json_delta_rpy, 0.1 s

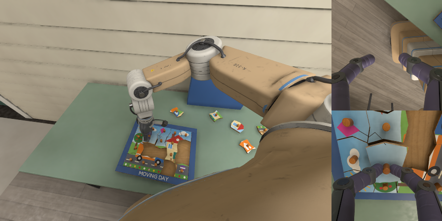R 375 -124 65, 0 0 -100, -74 68 0, 7, tips 0 -13 146, 0 11 147. L 319 289 326, 0 -1 -100, -4 -100 1, 35, tips 0 26 146, 0 -26 146. Base. Head -31 52. Camera 86 -38 627, 53 -32 -78, -52 -85 0

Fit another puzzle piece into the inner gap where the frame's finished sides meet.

{"right": {"position": {"x": 0.4, "y": 0.0, "z": -2.6}, "grip": 0.00}}
